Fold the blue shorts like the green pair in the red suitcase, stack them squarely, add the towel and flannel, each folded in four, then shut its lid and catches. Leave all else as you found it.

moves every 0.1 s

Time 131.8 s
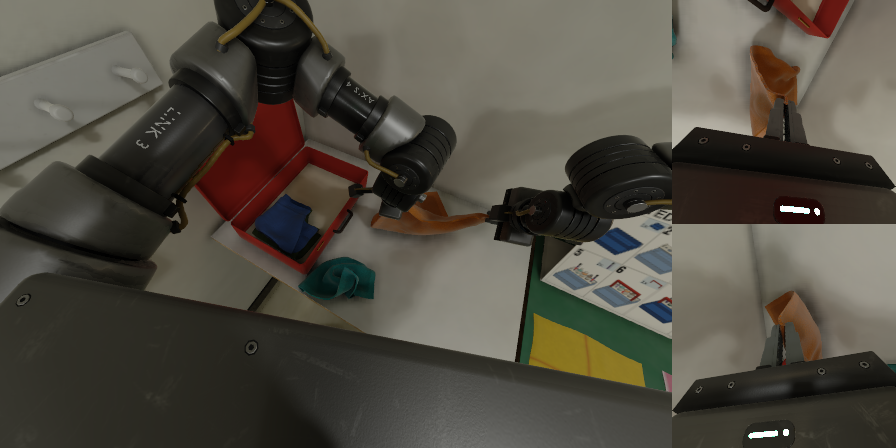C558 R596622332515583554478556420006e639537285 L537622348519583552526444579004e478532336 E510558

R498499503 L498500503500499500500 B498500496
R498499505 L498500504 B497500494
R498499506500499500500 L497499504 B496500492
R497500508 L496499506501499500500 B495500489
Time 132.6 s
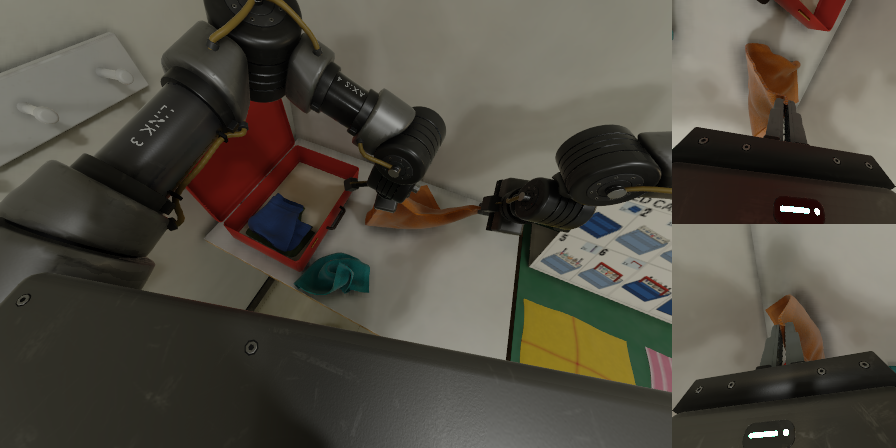C558 R593622340513583555481556419006e637538288 L534622354518583553523444580004e474533338 E510558

R489500520500497500500 L487500514500496500500 B490500481
R488500520500497500500 L487500514501496500500 B490500479
R488499522500497500500 L486500515501496500500 B489500478
R486499524500496500500e488499513 L484500516500496500500 B488500478
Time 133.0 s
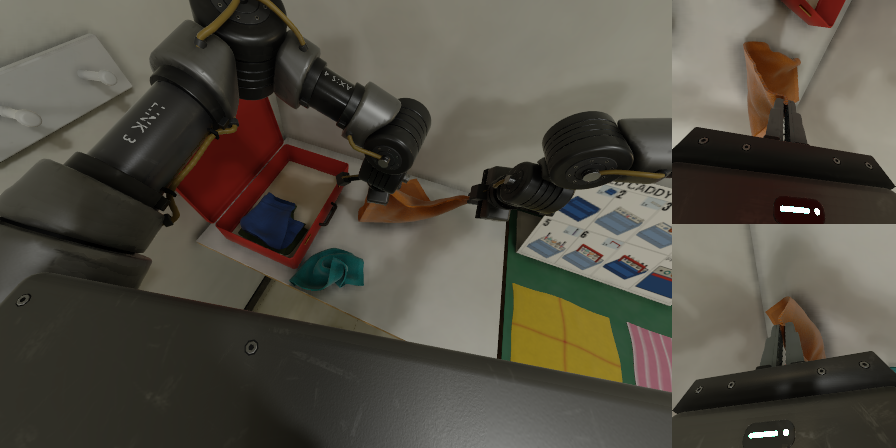C558 R588622348511583555484556418006e633539293 L528622359515583554519444581004e470533340 E510558

R483500525500495500500e487500514 L482499517500496500500 B487500477
R481499526501495500500e487502514 L480499517500496500500 B487500476
R480499526501496500500e485502515 L479499516501496500500 B487500475
R481500526500496500500e484502515 L479500516501495500500 B488500475
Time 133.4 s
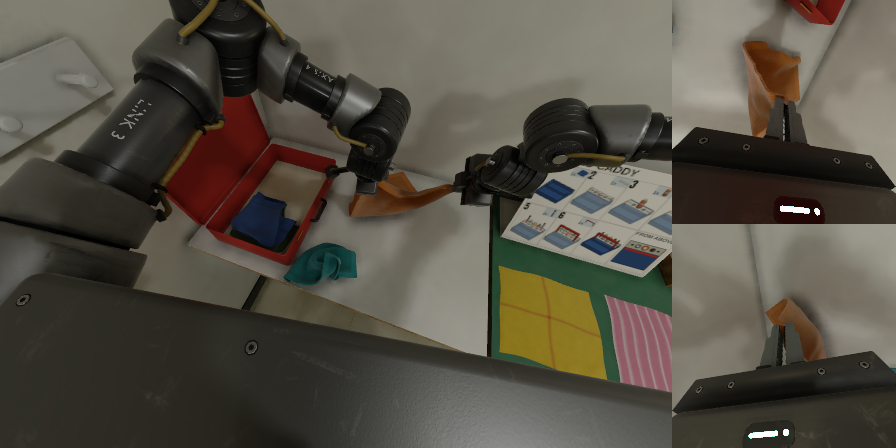C558 R581622359507583555489556418006e628540299 L521622366512583554514444582004e463533343 E510558

R480500527500495500500e483502515 L479500517501495500500 B487500474
R479500527500495501500e482501515 L478500517500495500500 B487500474
R477499526500495501500e481501515 L477500516500495500500 B487500475
R476498525501495500500e481504515 L476499514500495500500 B487500475
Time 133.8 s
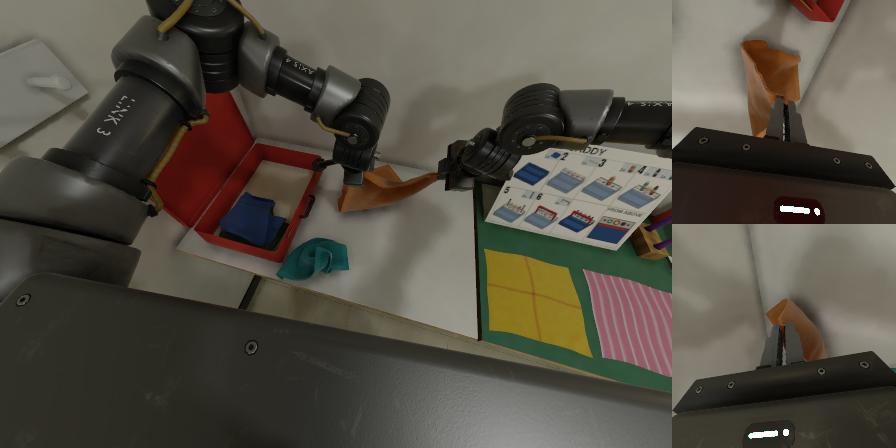C558 R573622370503583555495555417006e620539305 L512622373508583555508444583004e455533344 E510558

R475500525501495500500e480505515 L475499514500495500500 B487500476
R476500524500495500500 L476500514501495500500 B488500476
R476499524500495500500 L477500513501495500500e484498502 B488500477
R477499522500495500500 L477500512500495500500e486496501 B489500478
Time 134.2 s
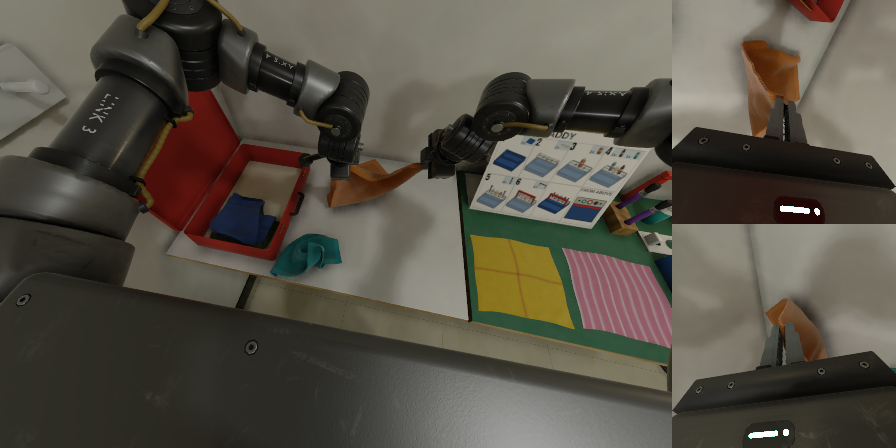C558 R564622379500583555500555417006e613541310 L504622378505583556503444583004e449533346 E510558

R477500521501495500500 L476499511500495500500e483496501 B489500479
R477500519501495500500 L477499510500495500500 B490500481
R477500517500496500500 L478500509501496500500 B490500482
R478499516500496500500 L479500508501496500500 B492500484
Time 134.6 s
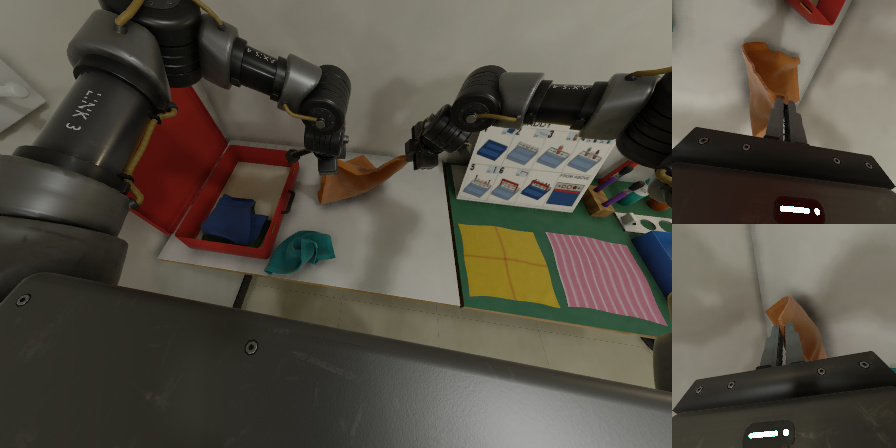C558 R554622388496583556507556417006e603543316 L493622383500583556497444583004e441532346 E510558

R480499514500496500500 L481500507500496500500 B493500486
R482500513500497500500 L483500506500496500500 B493500488
R483500511500497500500 L484500505500497500500 B494500489
R485499508 L486500503501498500500 B495500491
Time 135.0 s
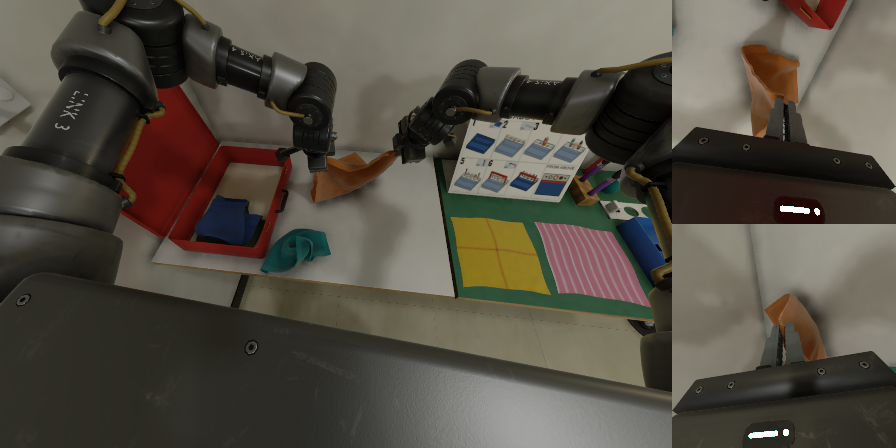C558 R546622393493583555511555417006e596544319 L486622385498583556493444583004e436532346 E510558

R487499507501498500500 L488499502501498500500 B497500493
R489500506501498501500 L490500501500498500500 B497500496
R491500504500498501500 L491500501500498500500
R493500502 L493500500
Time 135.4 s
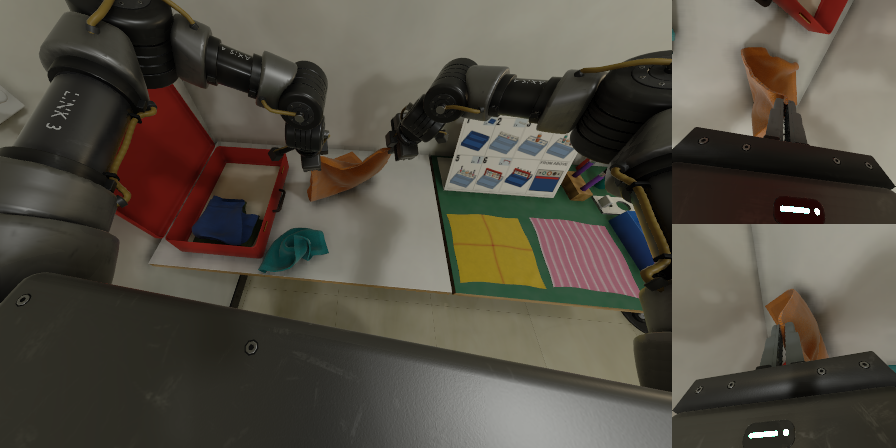C558 R542622396491583555513556418006e593544320 L482622386496583556491444582004e432533347 E510558

R494500501500499499500 L494500499500499500500
R496500501 L496500500
L498500500
hold
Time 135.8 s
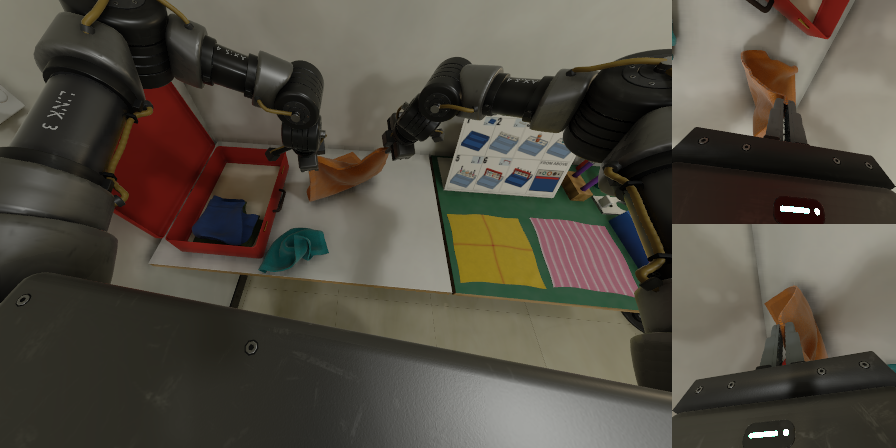C558 R540622396491583555514556418006e591545321 L480622386496583555490445583004e431533346 E510558

hold
hold
hold
R500499500 L500499500
R500495500e500495500 L500495500e500495500
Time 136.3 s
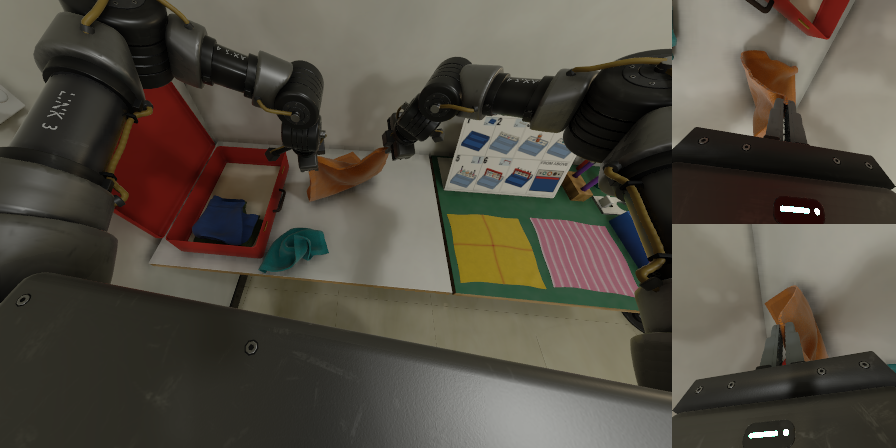C558 R540622396491583555514556418006e591545321 L480622386496583555490445583004e431533346 E510558

R500487500e500488500 L500487500e500488500
R500479499e500480500 L500479499e500480500
R500473499e500475500 L500473499e499475499
R500474499e500476500 L500474499e499476499
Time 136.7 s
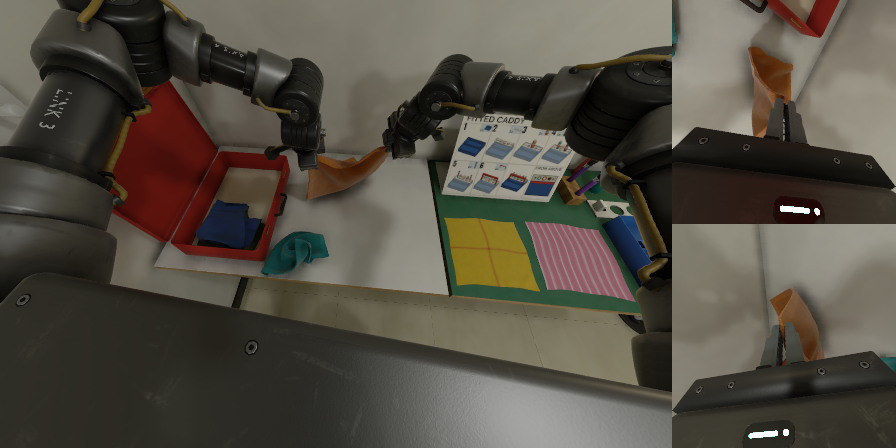C558 R540620397491583555514556418006e591545321 L480620386496583555490444583004e431533346 E510558

R500476500e500478500 L500476500e499478500
R500478500e500479500 L500478500e500478500
R500480500e500479500 L500479501e500479500
R500481500e500480500 L500480500e500480500
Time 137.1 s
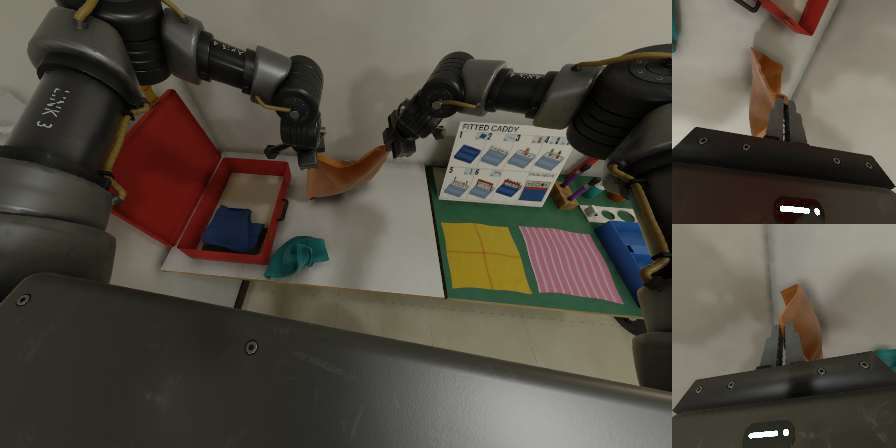C558 R540620396491583555514556418006e591543320 L480620386496583555490445583004e431531346 E510558

R500480499e500480500 L500479500e500480500
R500480499e500481500 L500481499e500480500
R500480500e500481500 L500481500e500481500
R500482500e500482500 L500482500e500481500
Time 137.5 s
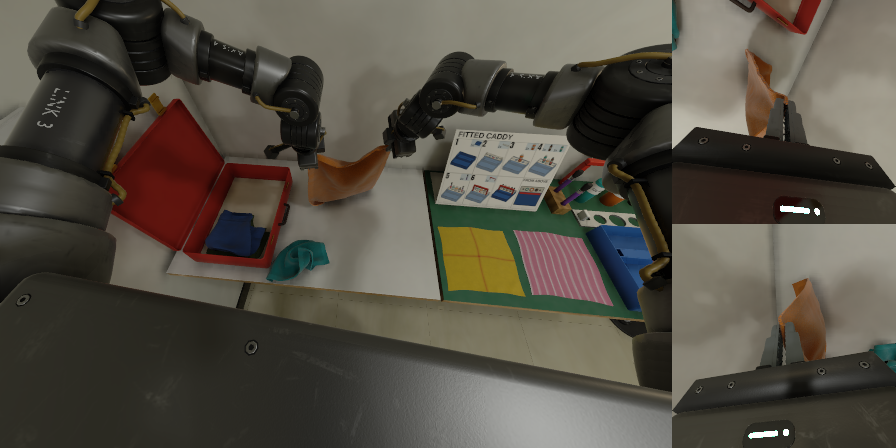C558 R540620397491583555514556418006e591544321 L480620386496583555490444583004e431532346 E510558

R500485500e499483501 L500484500e501483501
R500492500e499489501 L500491500e501489501
R500497500
hold
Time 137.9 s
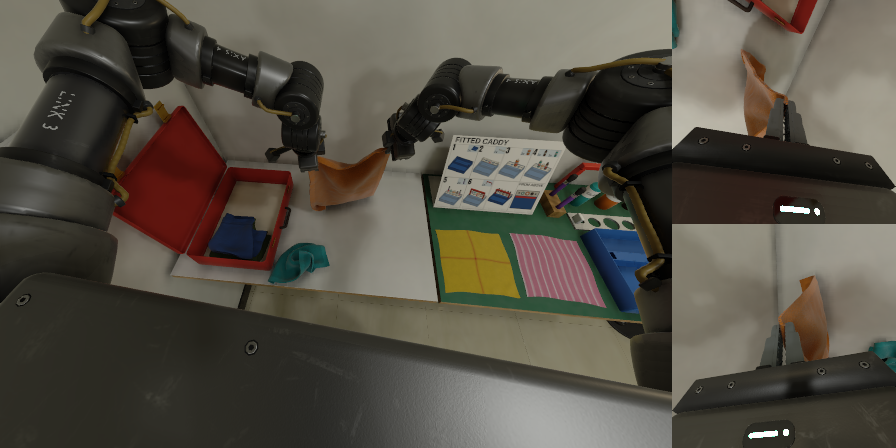C558 R540622397491583555514556418006e591544321 L480622386496583555490444583004e431532347 E510558

hold
R500499500
hold
hold
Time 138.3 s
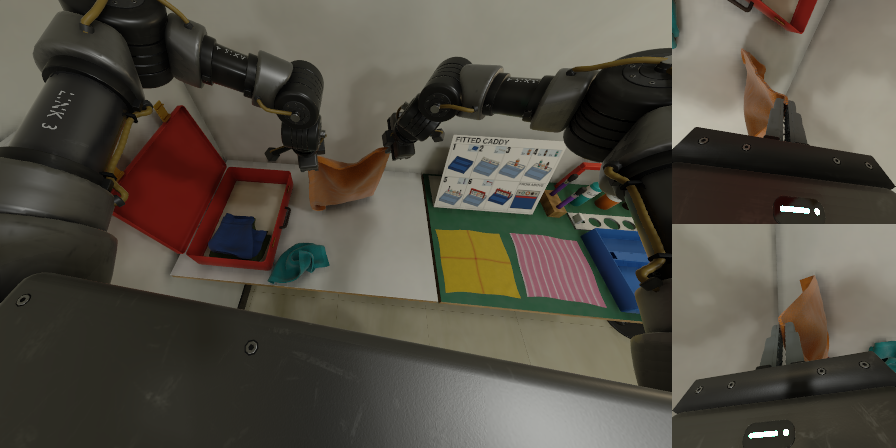C558 R540622396491583555514556418006e591544321 L480622386496583555490444583004e431532346 E510558

hold
hold
hold
hold
hold
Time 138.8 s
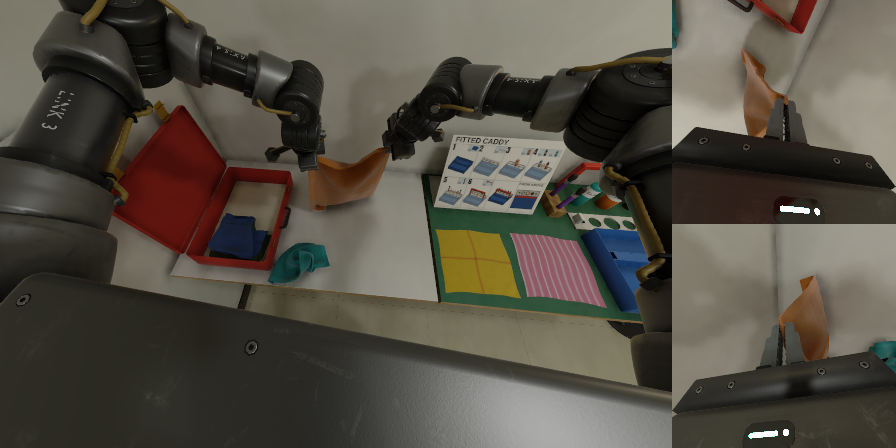C558 R540622396491583555514556418006e591544321 L480622386496583555490444583004e431532346 E510558

hold
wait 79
R504494498501501500500 L503494500501501500500
R508487495502502500500 L507488500503501500500
R514480493504503501500 L512481500504502500500
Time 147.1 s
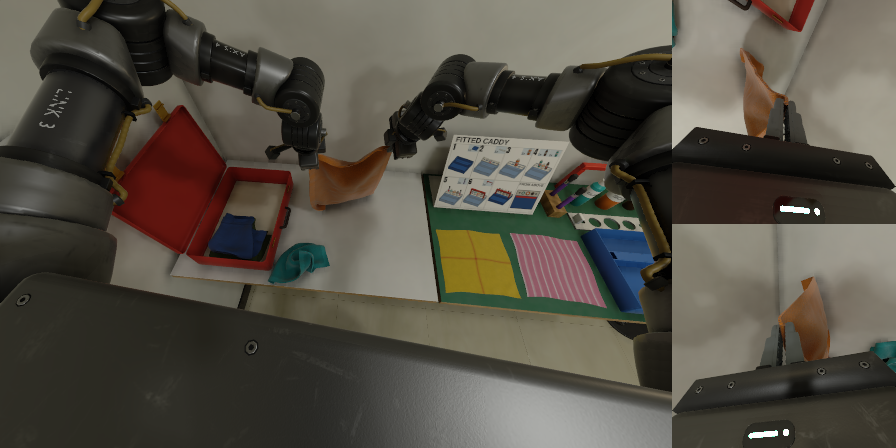C558 R541620396492582556513557419006e593543320 L481620386496582557491443582004e432531346 E510558

R518478491504504501500 L515477499505503501500
R521477490505505501500 L517476500505504501500
R521477490505505500500 L518478500505503501500
R521480491505505500500 L519479501505503501500e519480494
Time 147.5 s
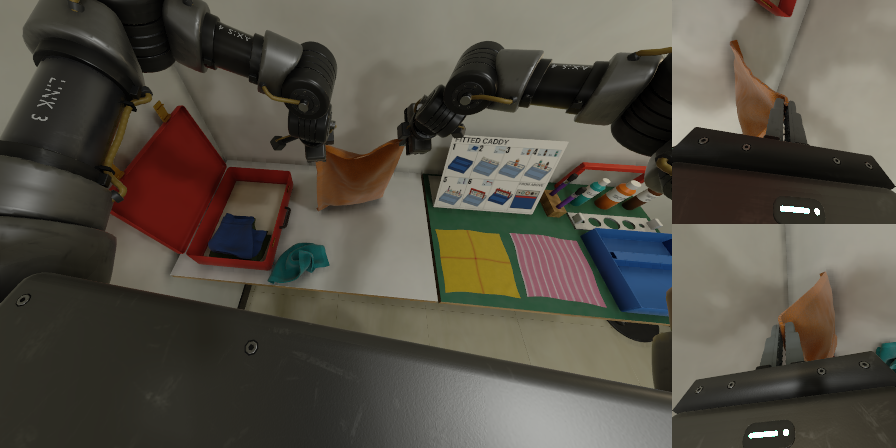C558 R549611392495578562507562422006e601538316 L487611386498579562495438579004e436526345 E510558

R521482491504505501500 L519481501506503501500e522477492
R523484491504505501500 L520483501505504501500e521480492
R524485490504505500500 L522486501505504500500
R525486490504504500500 L522487501504504500500
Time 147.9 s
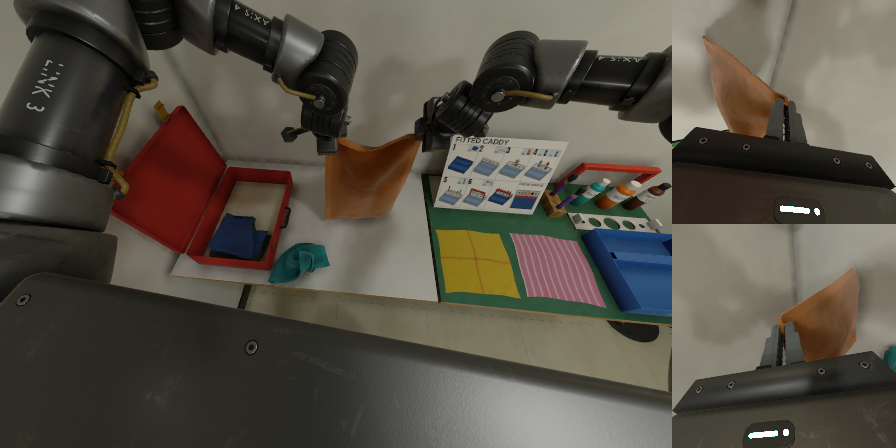C558 R558604388499574567502567426006e609534311 L496604387501574567499433574004e445519342 E510558

R525489490503504500500 L522488501503504500500
R527490491502505500500 L523489501503504501500
R528490491502505500500e518492486 L526490501503504500500
R529491491503505500500e518492485 L527491500503504500500
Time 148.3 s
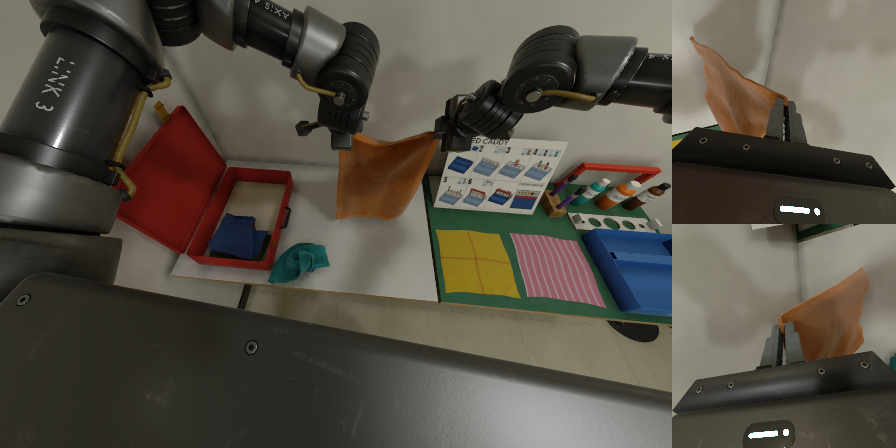C558 R569600384503572570497570428006e618532305 L505600387504572569503430572004e452518340 E510558

R528493490503504500500 L527492500503504500500
R524495492502503500500 L522495500503503500500
R517497495501503500500 L516497501502502500500
R508499497 L508498501
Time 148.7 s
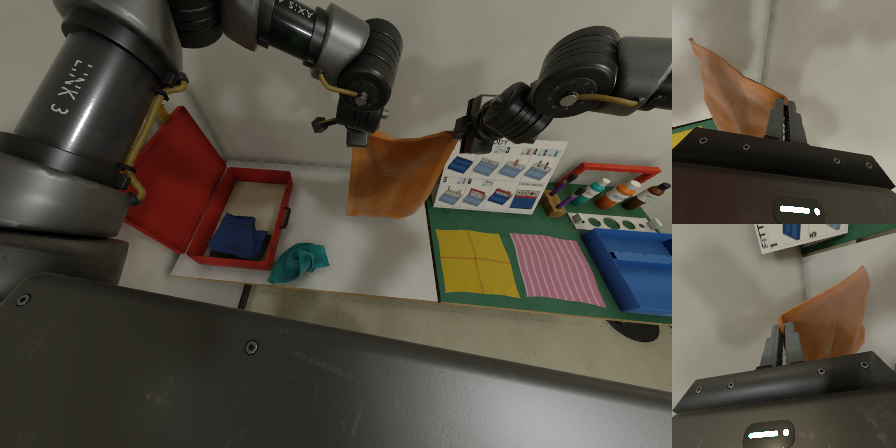C558 R578597382506570572494572431006e624531300 L514597387507570571506428569004e457518339 E510558

hold
hold
hold
R500499500
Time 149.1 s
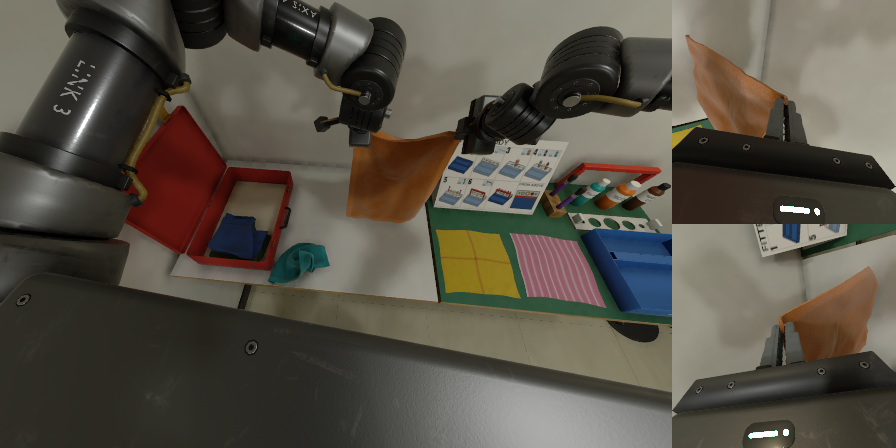C558 R579597381507570571493572431006e625531299 L515597387507570571506428569004e459518339 E510558

hold
hold
R501499500
L500500500
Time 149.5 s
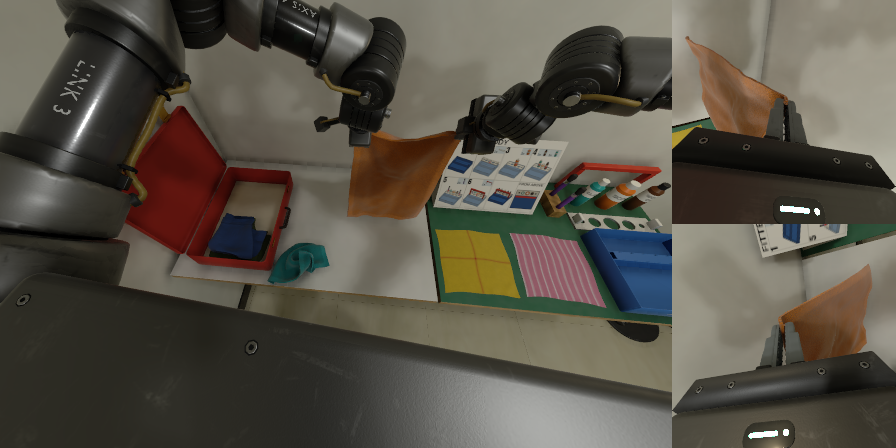C558 R579597381507570571493572431006e624531300 L515597387507570571506428569004e458518339 E510558

hold
hold
hold
hold
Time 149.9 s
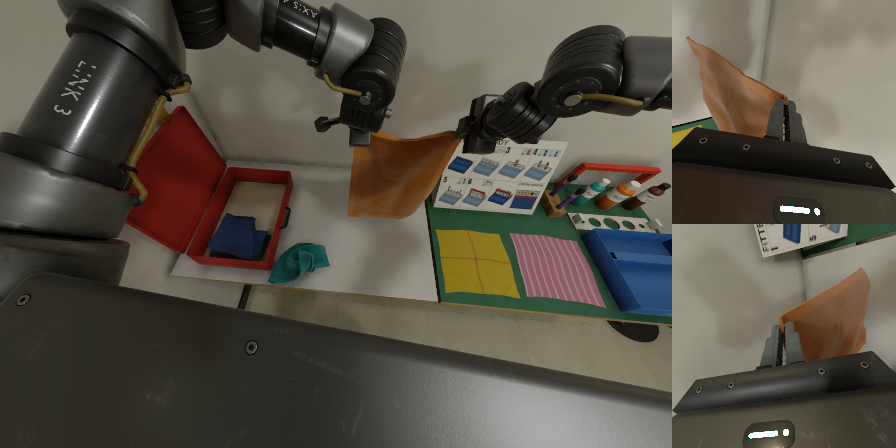C558 R580597381507570572493572431006e625531299 L515597387507570571506428569004e458518339 E510558

hold
hold
hold
hold
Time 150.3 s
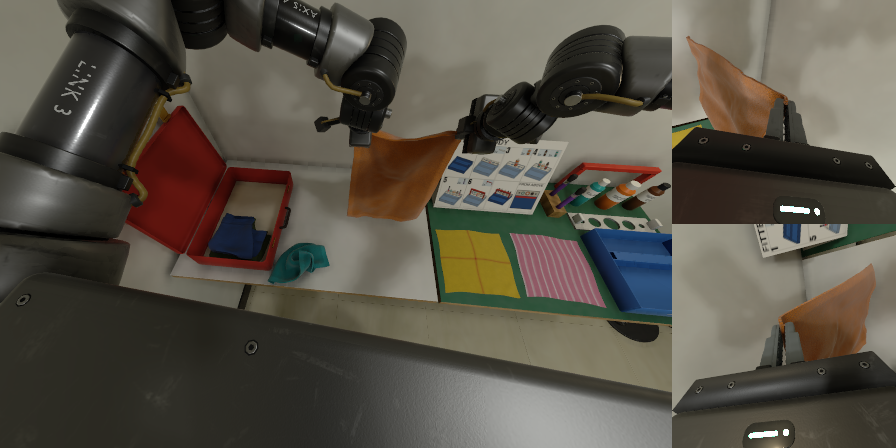C558 R580597381507570572493572431006e625531299 L515597387507570571506428569004e459518339 E510558

hold
hold
hold
hold
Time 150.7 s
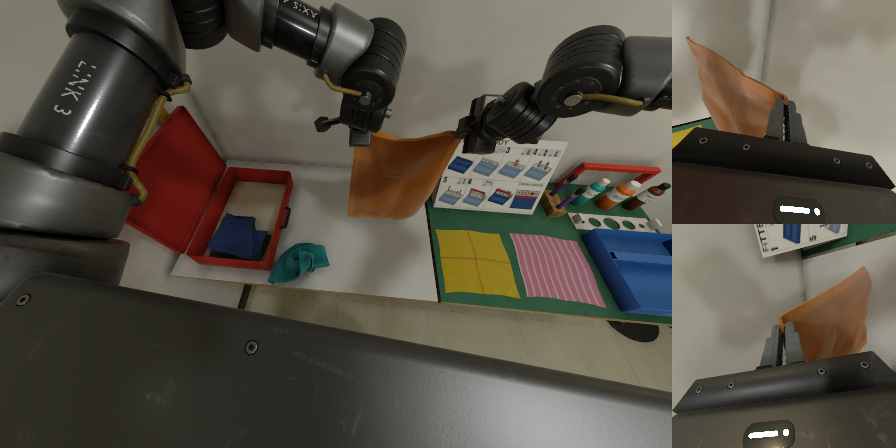C558 R579597381507570572493572431006e625531299 L515597387507570571506428569004e458518339 E510558

hold
hold
hold
hold
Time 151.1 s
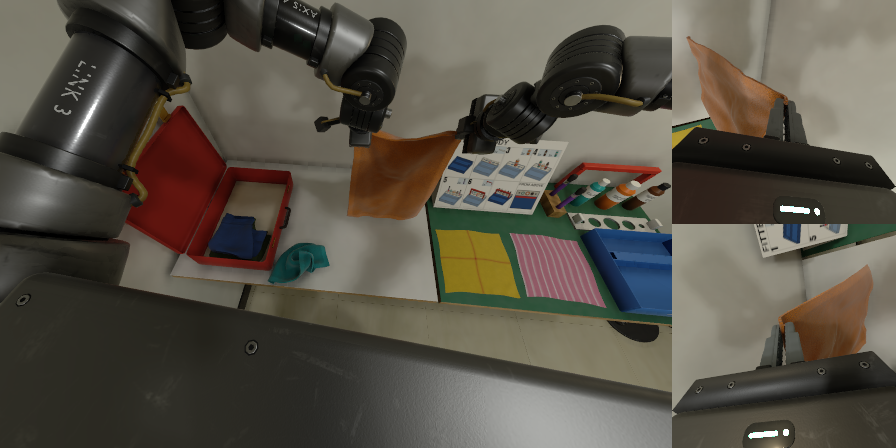C558 R580597381507570572493572431006e625531299 L515597387507570571506428569004e458518339 E510558

hold
hold
hold
hold
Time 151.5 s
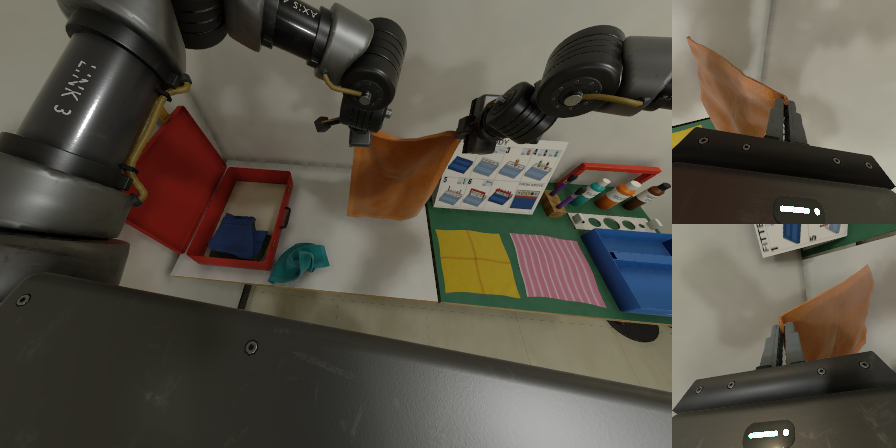C558 R580597381507570572493572431006e625531299 L515597387507570571506428569004e458518339 E510558

hold
hold
hold
hold
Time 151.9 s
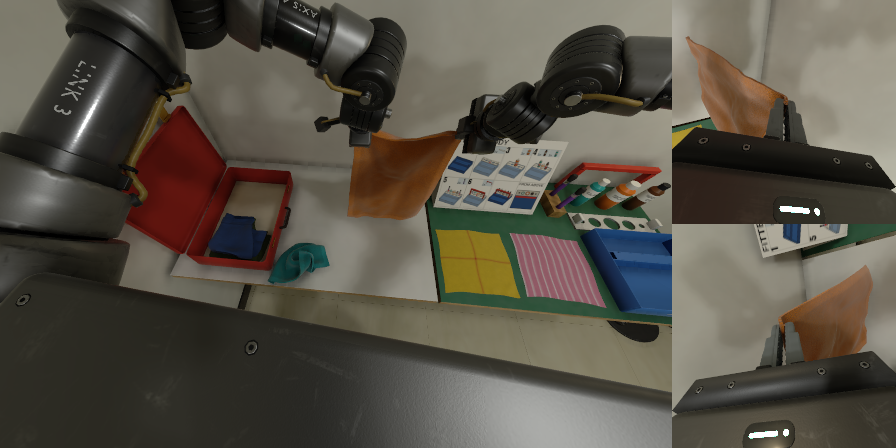C558 R580597381507570572493572431006e625531299 L515597387507570571506428569004e458518339 E510558

hold
hold
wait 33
R501506497 L499505497
R501512494499500500500 L497512494500500501500
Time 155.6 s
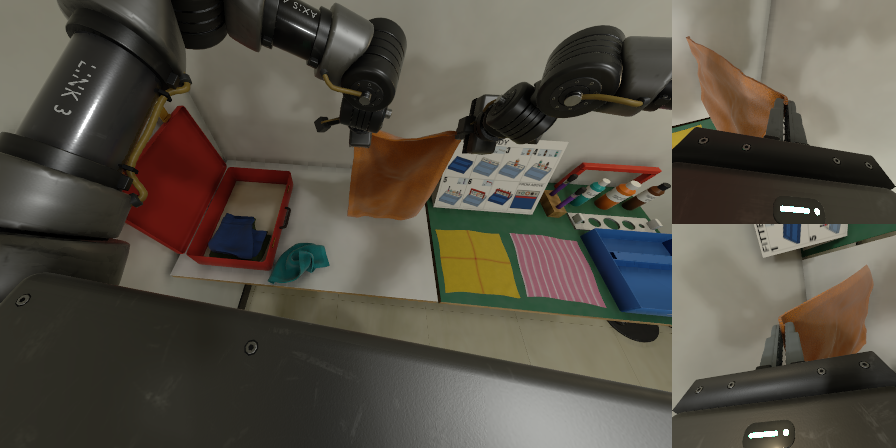C558 R580598381507570572493572431006e625532299 L515598387507570572506428569004e459518339 E510558

R502520491 L496519491499500501500e503508502
R501522488498500500500 L497522488498500501500e504509502
R500524484 L497524485498500500500e504511503
R499522483497500500500 L498523483498500500500e505511503
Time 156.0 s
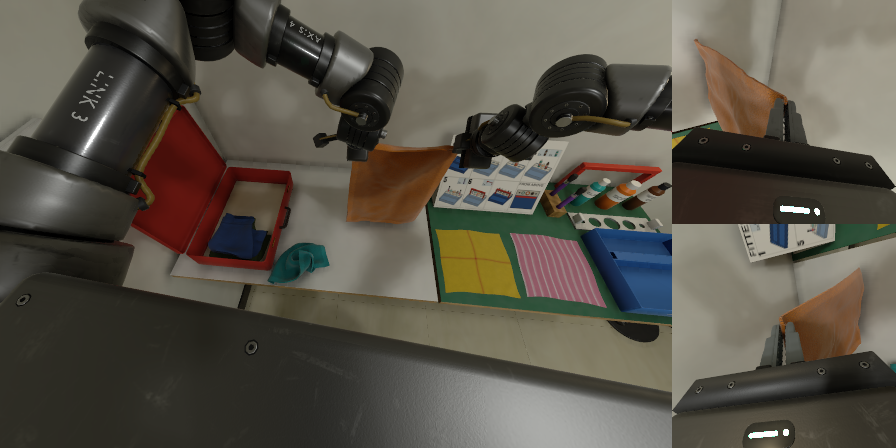C558 R580606376507571570493570429006e626536299 L514606382507571570507430571004e460522340 E510558

R498521481497500500500 L498521481497500500500e506510502
R498520480497500500500 L498521479497500501500
R498520478497500500500 L498520478497500501500
R498520477497500501500 L498520477497500501500
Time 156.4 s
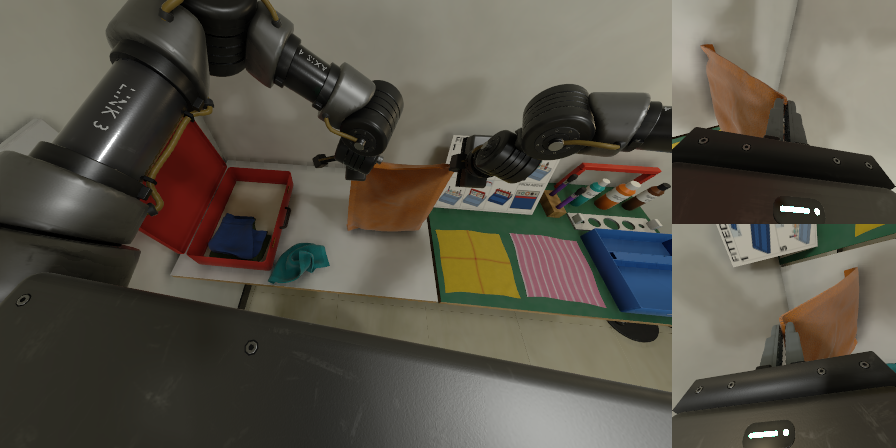C558 R579615368507574567493567426006e628540299 L513615374506574567507433574004e463527341 E510558

R498520476497500501500 L498519477497500500500e512504497
R498519476497500500500 L498519476497501500500e515498494
R498519476497500500500 L497518476e516500494
R497518476 L497518476497500501500
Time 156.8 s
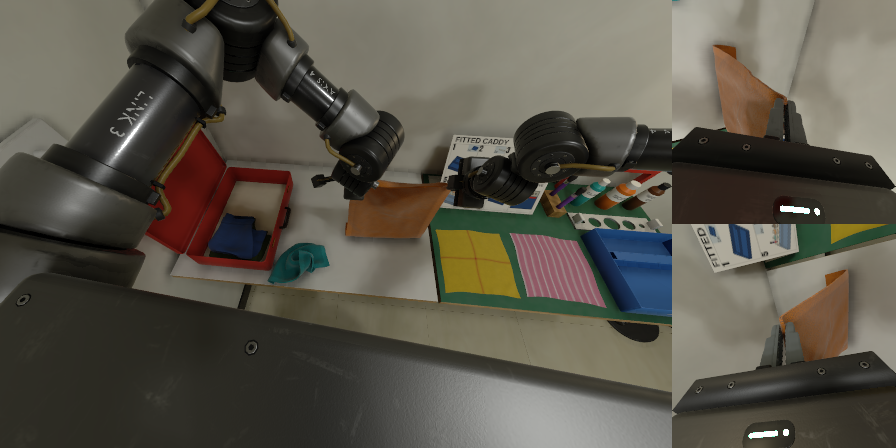C558 R578623359506577564493564424006e629544299 L512623365507576564507435576004e468527339 E510558

R498519477497500500500 L497519477497500501500
R498520477497500500500 L498520477497500501500
R498520478497500500500e499510500 L498520478497500500500
R498520478497500500500e499510503 L498520478497500500500
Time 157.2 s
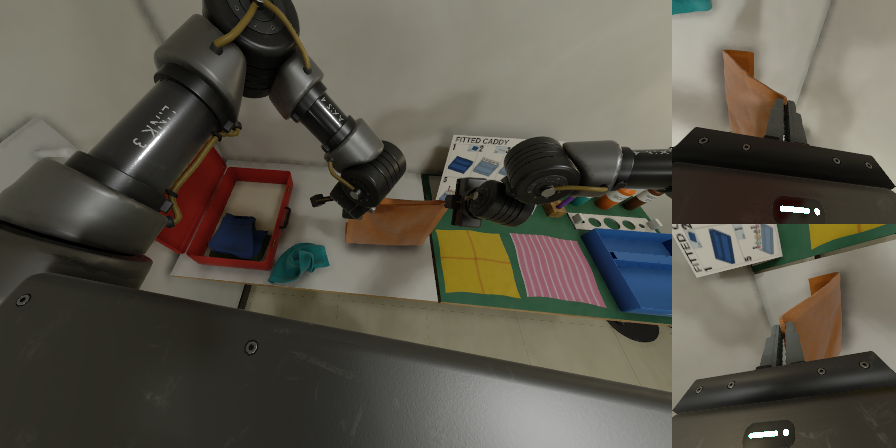C558 R577631349506579561492562422006e629548298 L511631356506579561508438578004e473533338 E510558

R497520478e498510503 L498520478497500500500
R497520479498500500500e498512502 L498521478497500501500
R498520479498500501500e501514499 L498520478497500501500
R499522478497500501500 L497521478
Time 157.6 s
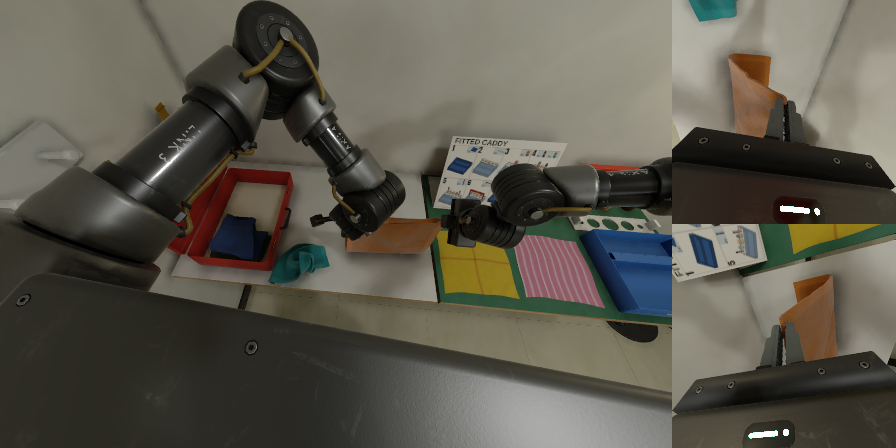C558 R577640341506581559492559420006e629554299 L511640347505581558508441581004e479540338 E510558

R499520478497500500500 L498520478498500500500
R498519479497500500500 L498520478497500500500
R497520479 L498520478497500500500
R497520479498500500500 L497520479497500501500
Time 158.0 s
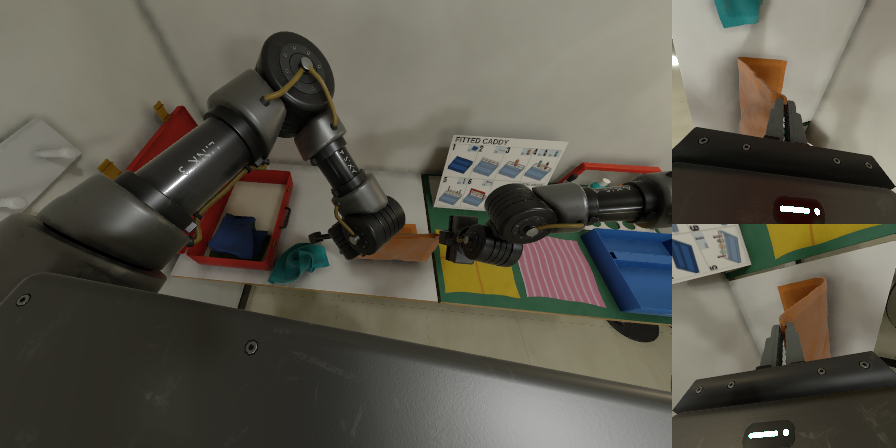C558 R576647332505583556492556418006e628560299 L510647338505583556508444582004e483547335 E510558

R498521478497500500500 L498520478497500501500
R499520479 L498520479497500500500
R499516483498500500500 L499516483
R499511488 L499511489499500500500e508509494
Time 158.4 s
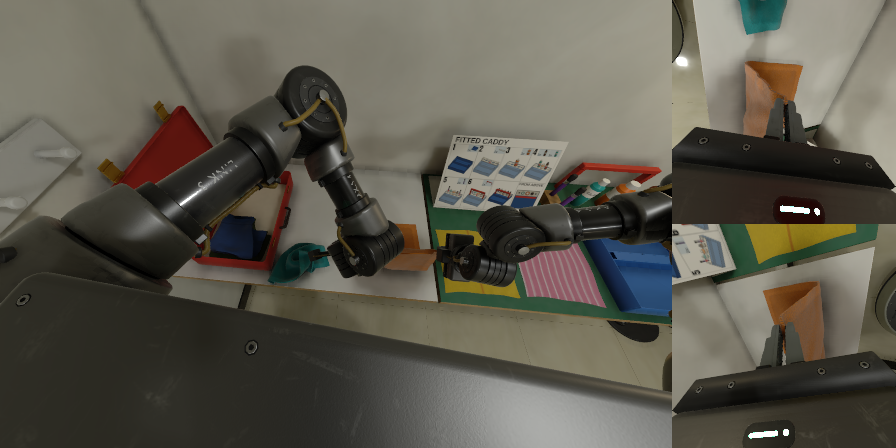C558 R575655324505584553492554416006e628567298 L509655330505584553508446584004e488555333 E510558

R498505494 L499506494
R499502498
hold
hold
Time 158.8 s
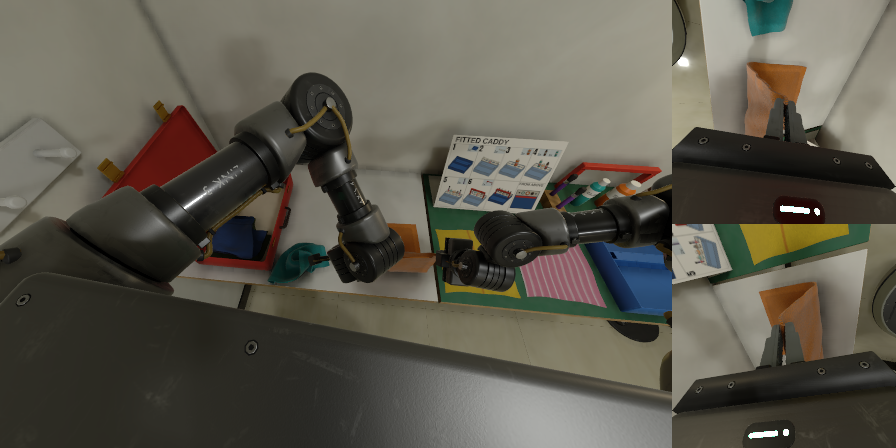C558 R575656322505585553492553416006e627568298 L509657329505585553508447584004e489556332 E510558

hold
hold
hold
R499500500 L499500500
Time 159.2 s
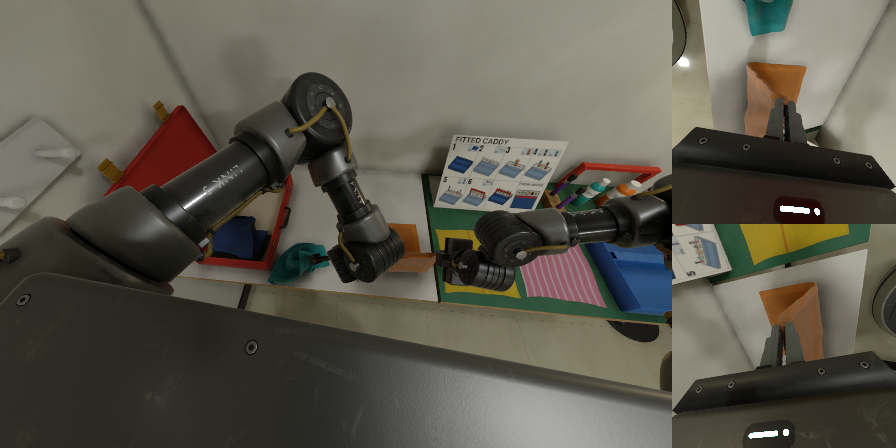C558 R575656323505585553492553416006e627568298 L509657329505585553508447584004e489556332 E510558

L498500500
hold
hold
hold
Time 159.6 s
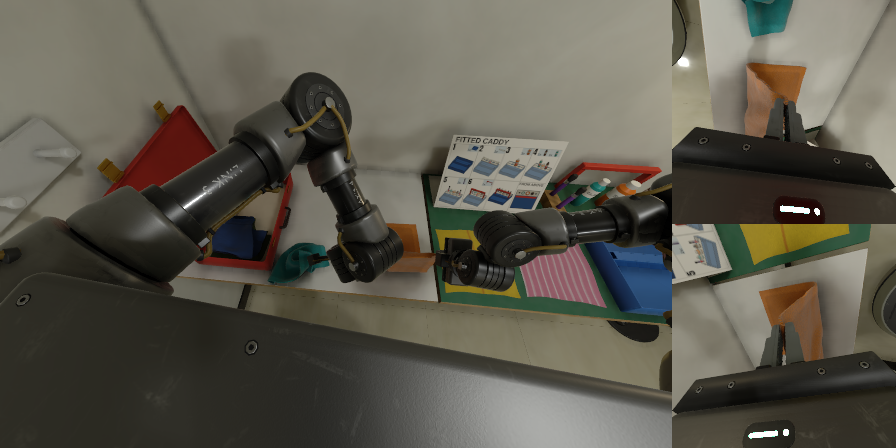C558 R575656323505585553492553416006e627568299 L508657329505585553508447584004e489556332 E510558

hold
hold
hold
hold
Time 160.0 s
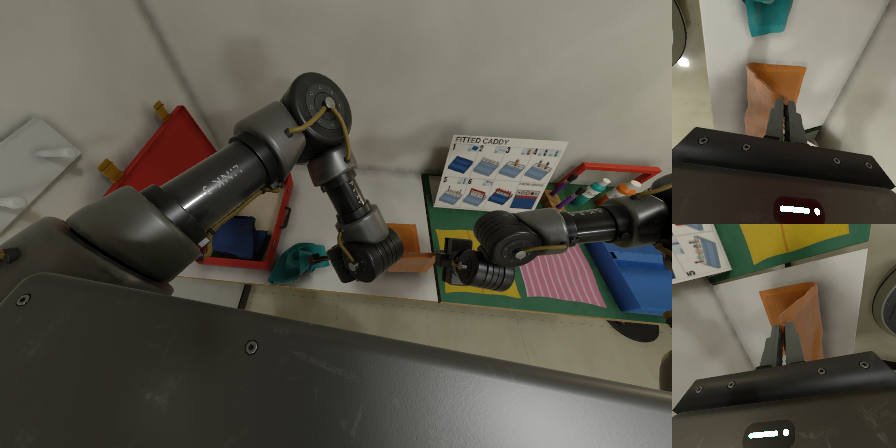C558 R575656323505585553492553416006e627568299 L508657329505585553508447584004e489556332 E510558

R500503505499500500500 L500503503498500500500
R500507511497499500500 L501507508497499500500
R501512518496499501500 L501512514496499500500
R502515522495498501500e506503492 L501515517495499500500
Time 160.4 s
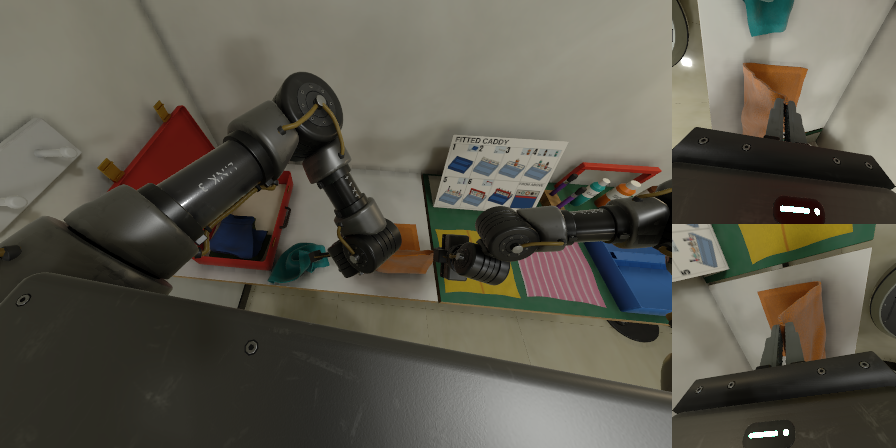C558 R575659327505586550493550414006e629570297 L509659332504586551507449586004e485557335 E510558

R502517524495498501500 L501517518494498500500e471513515
R501516524495497500500 L501517519494498500500e468519514
R501517523494498500500 L501517519494498500500e472518511
R501517523494498501500 L501517520494498500500e474517509
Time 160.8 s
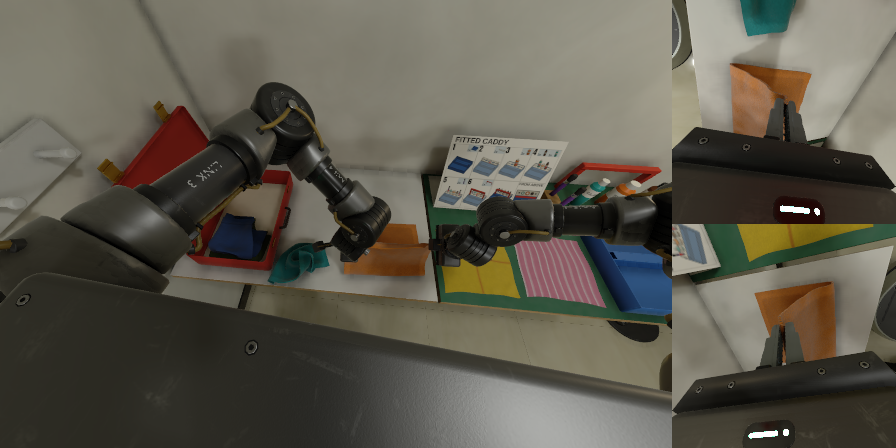C558 R576666336503590543495543410006e628571297 L509666340502590544505456590004e474563340 E510558

R501518522494499501500 L501518520494499500500e474520507
R503518521494499500500 L501518520494500500500
R502518522494500500500 L502519520493500500500
R502518521494500500500 L502519521493500500500
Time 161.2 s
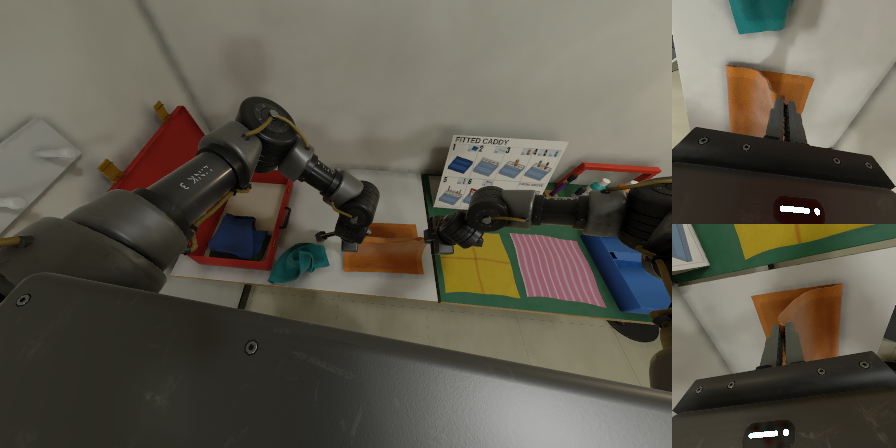C558 R577674345502594535496535407006e624573300 L510674348501593536505464593004e465570342 E510558

R501519521494500500500 L502519521493500500500
R502519520494500500500 L501519520494500500500
R502515516495500501500 L502515517495500500500
R501511511496500500500 L501511512496500500500
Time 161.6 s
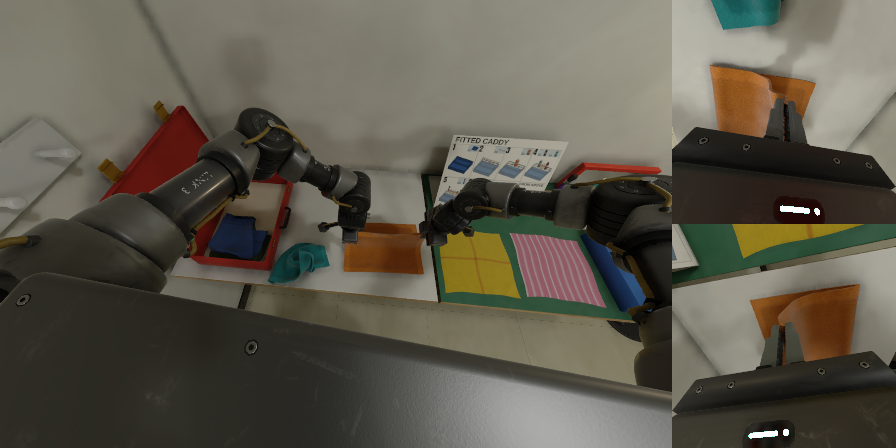C558 R577681353501596527496528404006e617577304 L511682356501596527505473596004e463575342 E510558

R500506505498500500500 L501505506
hold
hold
hold
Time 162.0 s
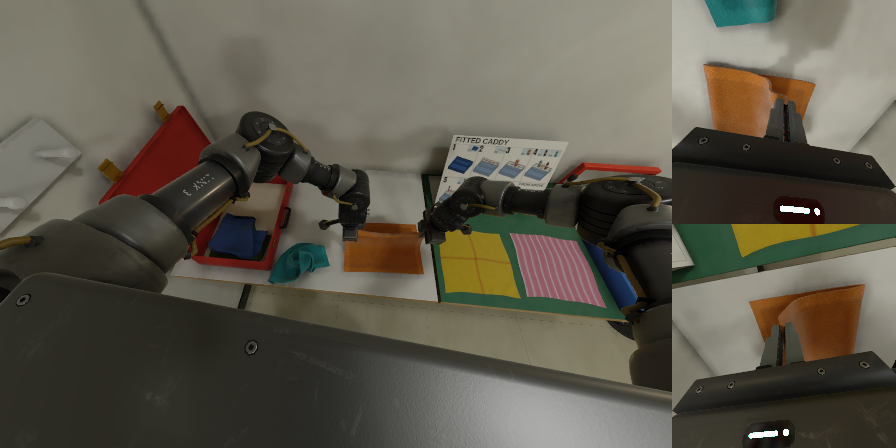C558 R577683355501597526496526403006e615578306 L511683358501597526505474597004e463576342 E510558

hold
hold
hold
R500499500
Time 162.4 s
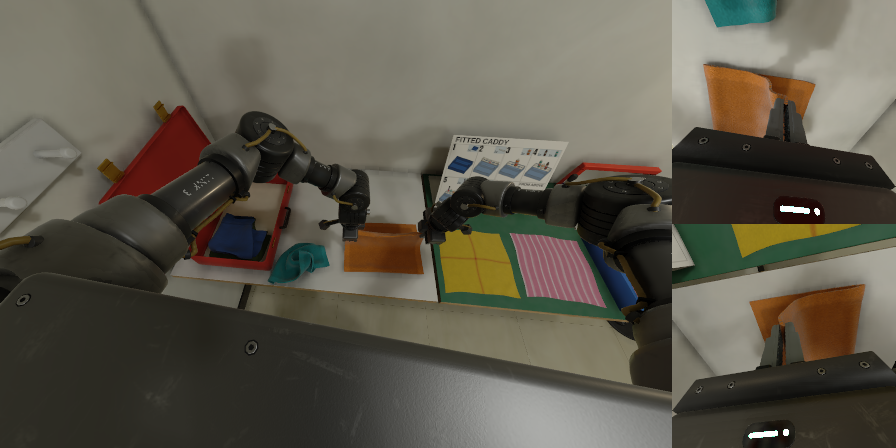C558 R577683354501597526496526403006e615578305 L511683358501597526504474596004e463576341 E510558

Re501499501 Le500499501
Re502501501 Le499500502
Re503503501 Le498502503
R500499500e504504500 L500499500e497503504
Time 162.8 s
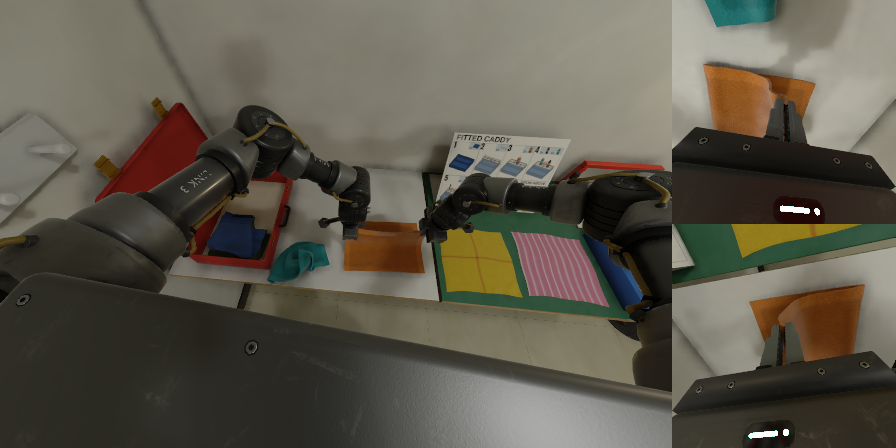C558 R577679355501597526496526404006e616575306 L511679358501597526505474596004e463572342 E510558

Re505505500 Le497504504
Re505506500 Le497504504
Re504506500 Le497504504
Re504506500 Le497504504
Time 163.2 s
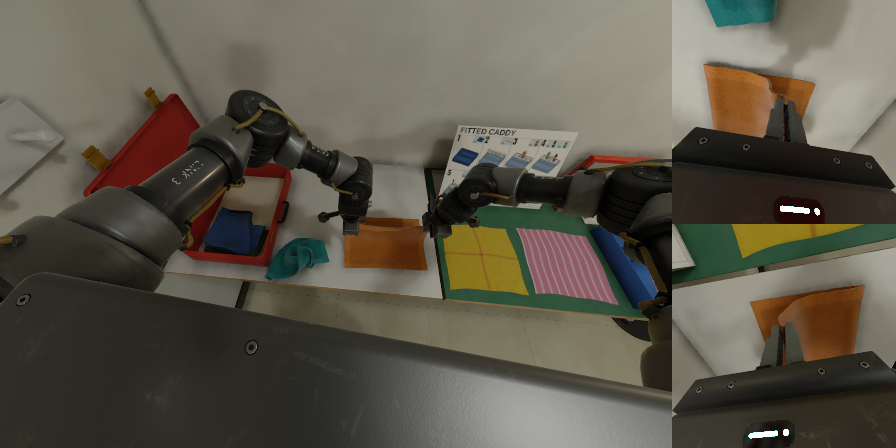C558 R577672354501597526496526404006e618570306 L511672358501597526504474596004e462567344 E510558

Re504507500 Le497505503
Re504507500 Le497505503
Re504507500 Le497505503
Re504507500 Le497506503
